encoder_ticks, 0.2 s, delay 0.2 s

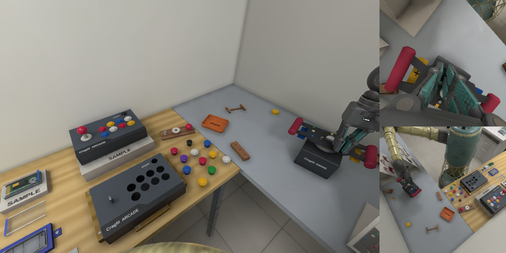R joints 123 57 61 107 111 89 53, 680 -326 153, -12 1 -99, 14 99 0, 11. Torso joints 518. Base. Camera 130 28 575, 71 26 -65, 34 -94 0
3442,2696,2746,3262,3316,3059,2646,11,518,0,0,2048

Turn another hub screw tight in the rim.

3421,2700,2774,3264,3275,3093,2295,21,518,0,0,2048
